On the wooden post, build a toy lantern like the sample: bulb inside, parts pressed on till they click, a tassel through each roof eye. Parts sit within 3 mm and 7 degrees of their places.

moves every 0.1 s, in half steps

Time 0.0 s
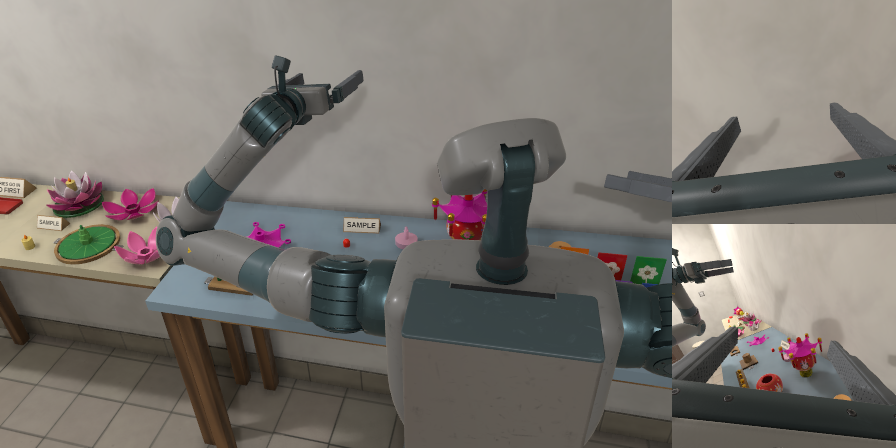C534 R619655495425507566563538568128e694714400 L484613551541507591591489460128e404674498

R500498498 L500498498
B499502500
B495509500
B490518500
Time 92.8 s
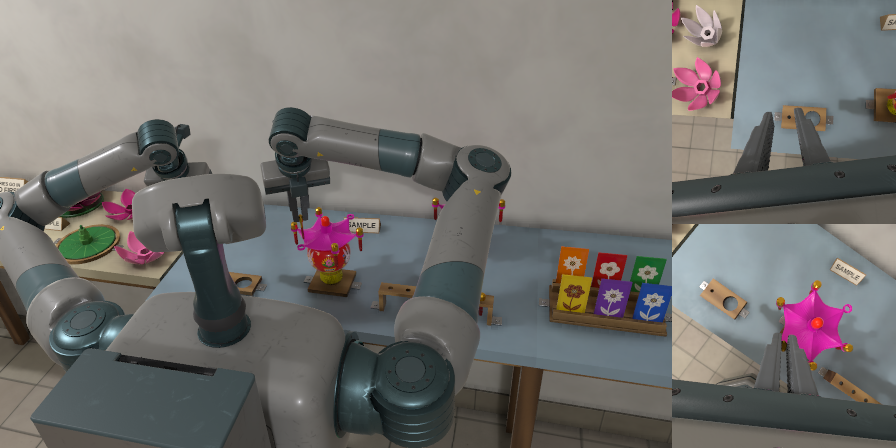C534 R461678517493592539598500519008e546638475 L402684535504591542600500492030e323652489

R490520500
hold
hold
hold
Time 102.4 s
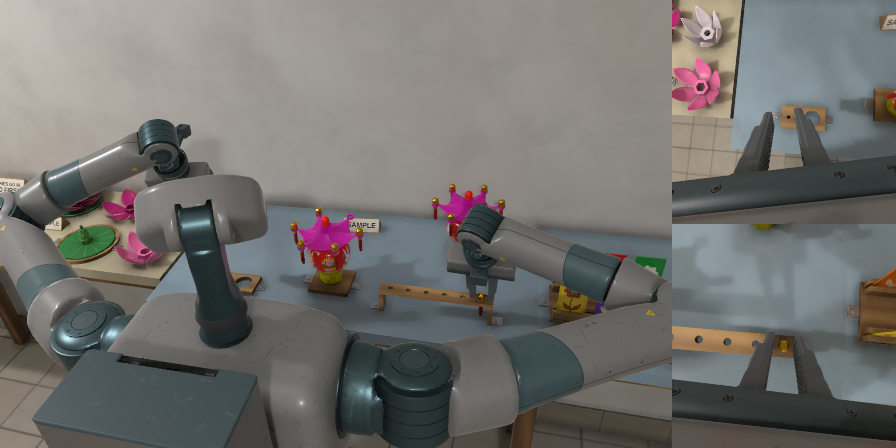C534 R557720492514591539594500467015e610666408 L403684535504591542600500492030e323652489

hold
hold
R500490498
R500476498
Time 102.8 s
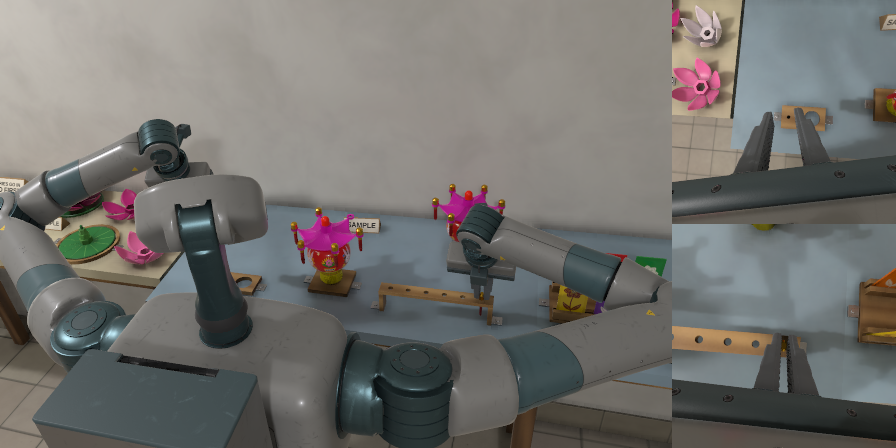C534 R557719492514591539594500467009e610666408 L403684535504591542600500492030e323652489

R500454498502500500497
R498430498500500500504
R492410503
R483398509500498500500e489450532 Le502500502
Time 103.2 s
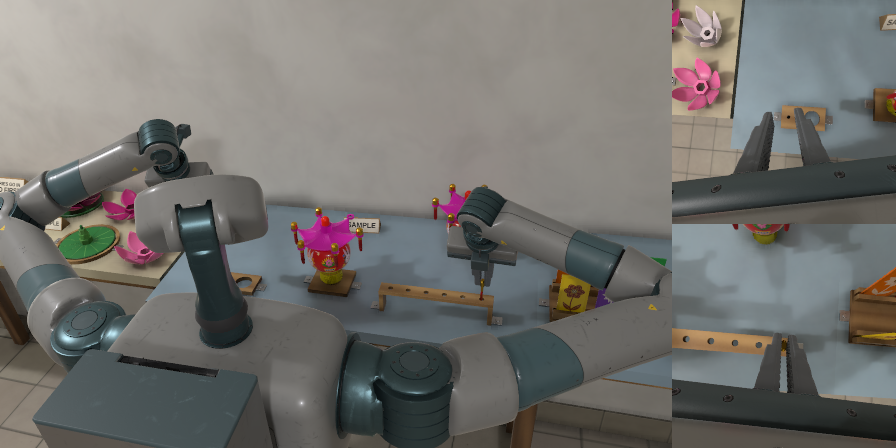C534 R557708492514591539594500467008e610662409 L403684535504591542600500492030e323652489

R466394524500494500500
R444394542500492500500
R424400557500490500500
R408410568500488498500
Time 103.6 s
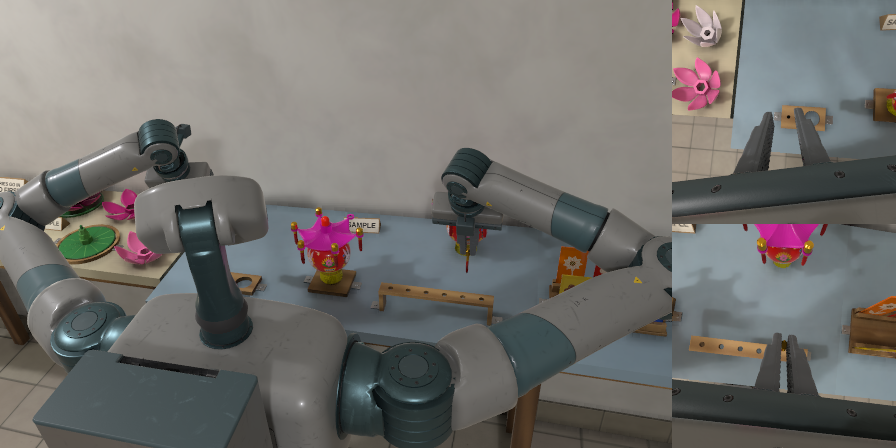C534 R548692499512591540596500471008e606654420 L403684535503591542600500492030e323652489

R399420576500486498500
R394430579502484500500
R390438581502484500500e421458609
R388448584502482500500e416462603
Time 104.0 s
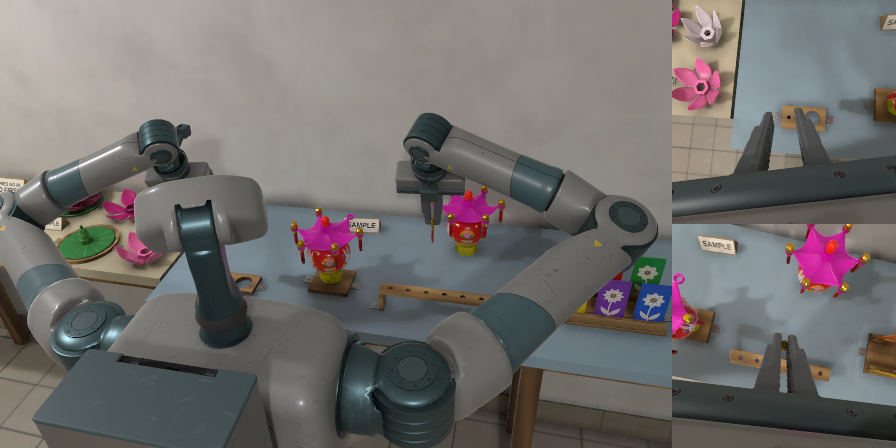C534 R530680512509591540598500479008e594646439 L403684535504591542600500492030e323652489

R387456586502482500500e411464598
R385464588502482500500
R383472589502484502500
R383480589502484502500
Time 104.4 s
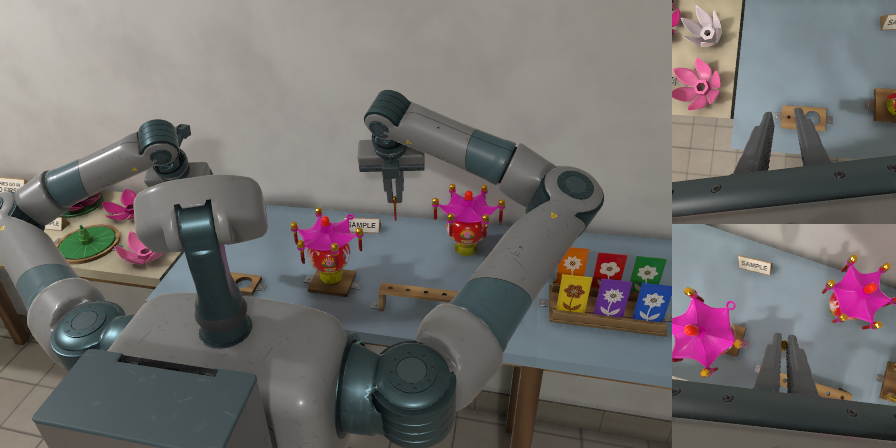C534 R511675527505591541599500489008e579641455 L403684535504591542600500492030e323652489

R385490588502486502500
R385502588502488500500
R398514578502490500500
R419526562502492500500
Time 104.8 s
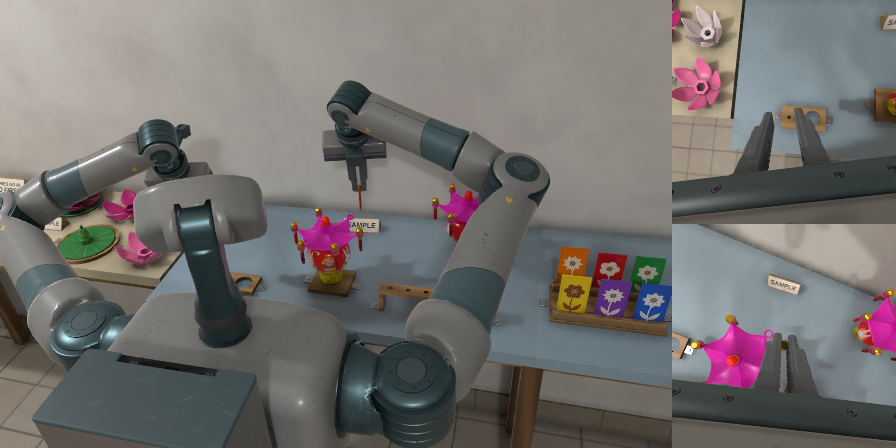C534 R493676541502591541600499496008e561639467 L403684535504591542600500492030e323652489

R446532542
R473530521
R491522506
R500512500
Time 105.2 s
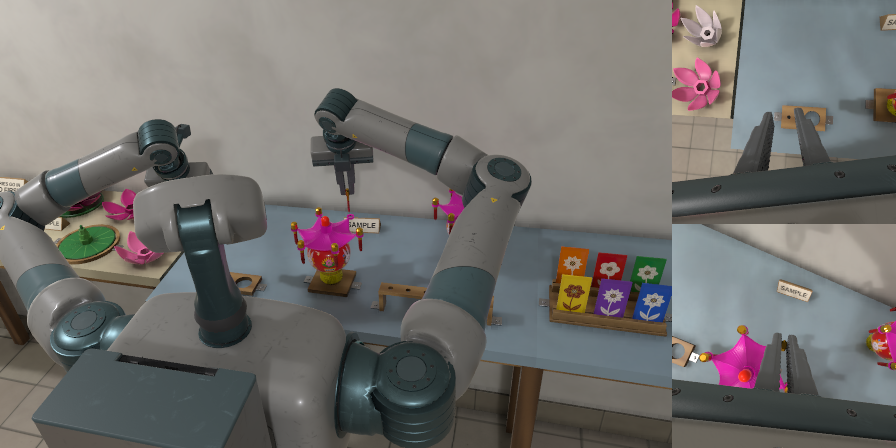C534 R488680545502591542600499497008e555642471 L403684535504591542600500492030e323652489

hold
hold
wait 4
R503498495
hold
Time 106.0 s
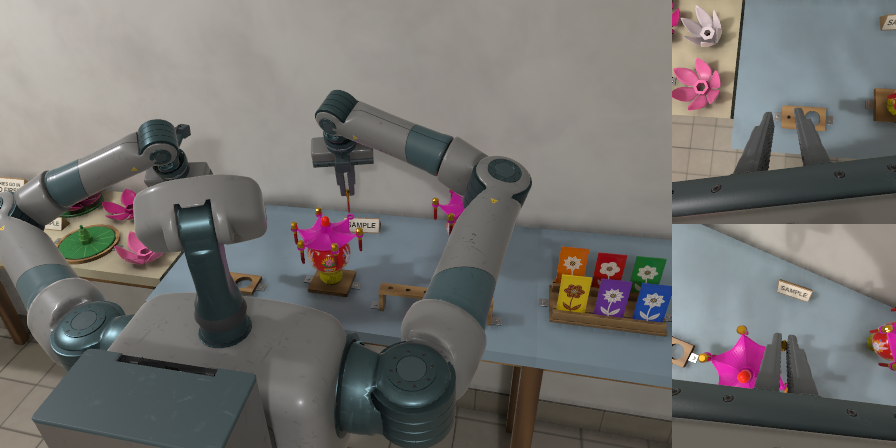C534 R488681545501591542600500497008e555642471 L403684535504591542600500492030e323652489

hold
hold
hold
R504504497
R503514495
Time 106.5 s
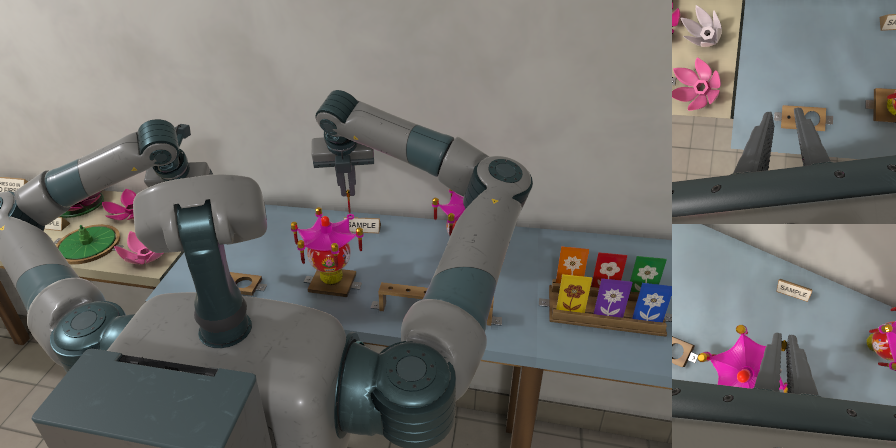C534 R488681545502591542600500497008e555642471 L403684535504591542600500492030e323652489

R503524495
R501534496
R502548498
R502560498
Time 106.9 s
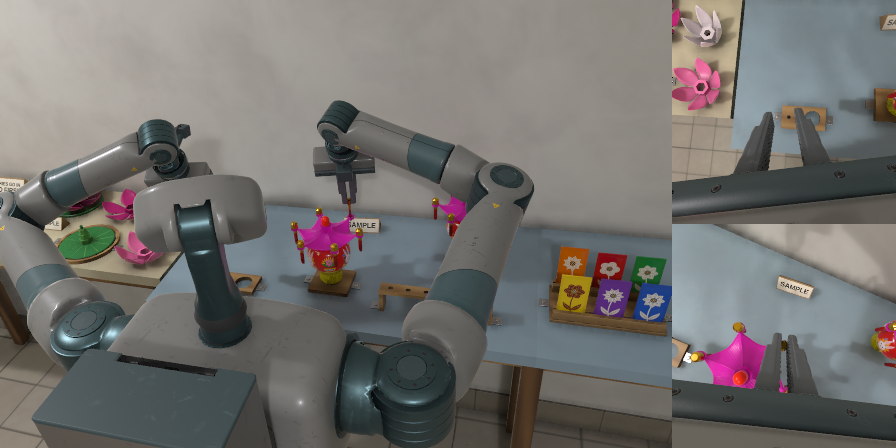C534 R488687545502591542600500497008e556646471 L403684535504591542600500492030e323652489

R502558498
R502546498
R502526498
hold
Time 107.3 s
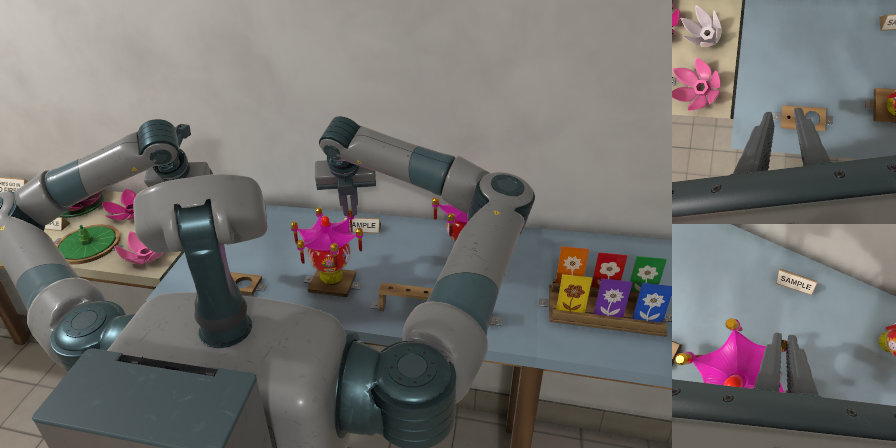C534 R489695545502591542600500497008e557651471 L403684535504591542600500492030e323652489

hold
hold
hold
R501498496500500500540
R501494496500500500540
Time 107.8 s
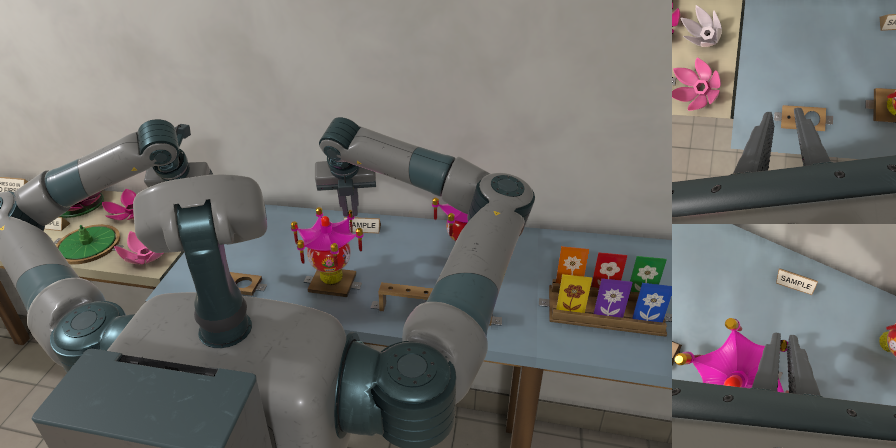C534 R489695545502591542600500497026e557651471 L403684535504591542600500492030e323652489

R500482490500500500524
R501466482
R504444465
R511426445
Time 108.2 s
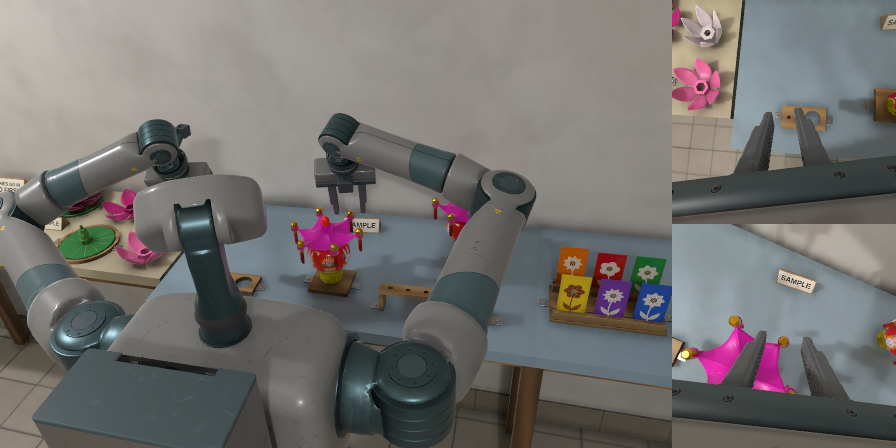C534 R489691543502591542600499497050e558649471 L403684535504591542600500492030e323652489

R523422417
R537434394
R552454378
R561476370
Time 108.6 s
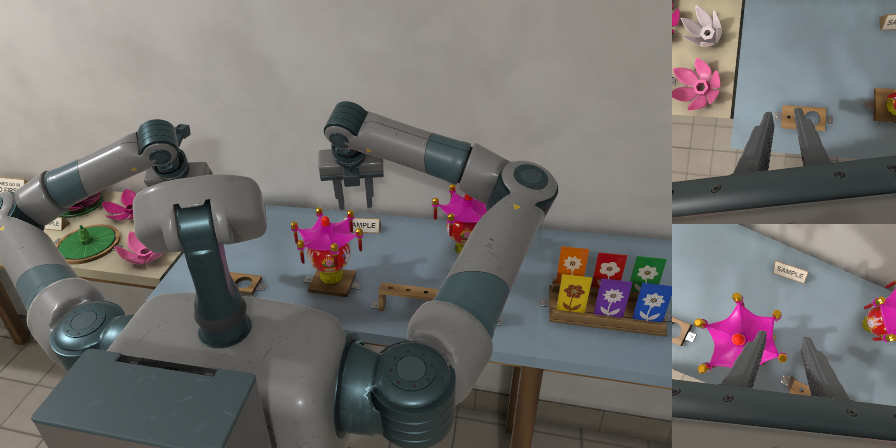C534 R493680528501591542600500497050e566643465 L403684535504591542600500492030e323652489

R566492371e588496432
R563504378
R552508400498500500500
R539508429
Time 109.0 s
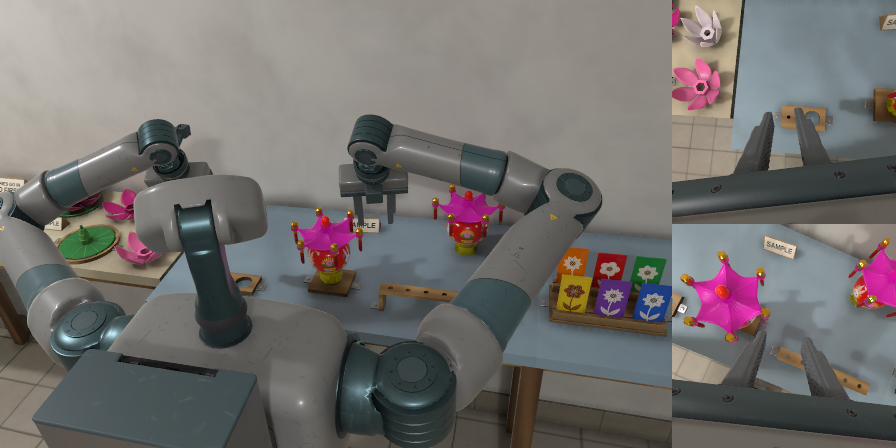C534 R503679509501590543600500497050e580642454 L403684535504591542600500492030e322652489

R521506458
R511502480
hold
hold
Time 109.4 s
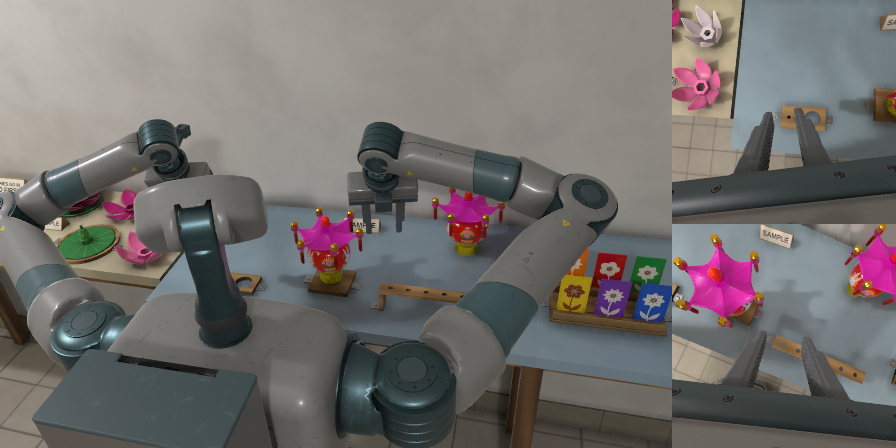C534 R506680504501591542600500498050e583643451 L403684535504591542600500492030e323652489

hold
hold
hold
hold
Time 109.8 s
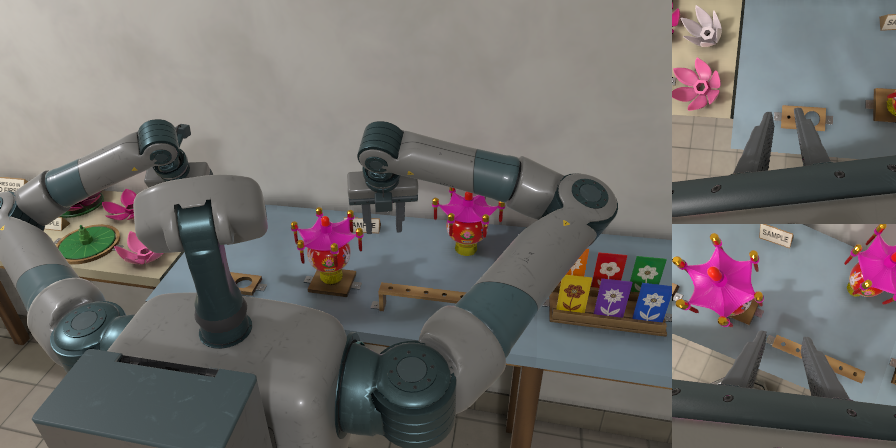C534 R506680504501591542600500497050e583643451 L403684535504591542600500492030e323652489

hold
hold
hold
hold
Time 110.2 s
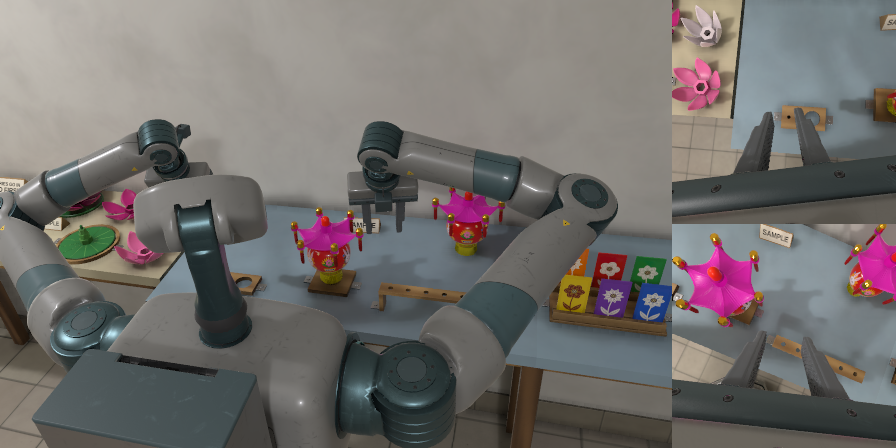C534 R506680504501591542600500497050e583643451 L403684535504591542600500492030e323652489

done
